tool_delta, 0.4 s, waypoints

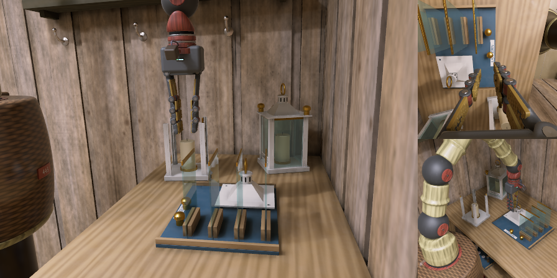R -60 137 766, -1 100 1, -99 -1 16, 26. Base. Camera 365, -1 22 97, 100 4 0

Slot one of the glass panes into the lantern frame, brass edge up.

R586479512500501502500 B500500500
